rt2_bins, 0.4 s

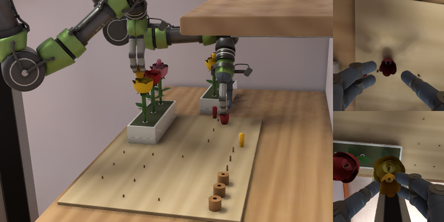R 372 64 236, 0 0 -100, 17 -99 0, 22, tips 0 -20 146, 12 18 147, -12 19 147. L 592 231 70, 0 0 -100, 2 -100 0, 36, tips 0 27 145, 12 -26 146, -12 -26 146. Base. Camera 797 -1203 546, -25 91 -32, 97 25 -4

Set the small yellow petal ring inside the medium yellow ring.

0 134 130 116 126 130 130 242 128 128 128 128 128 128 128 128 128 128 129 113 127 126 126 182 128 128 128 128 128 128 128 128 128 128 128 128
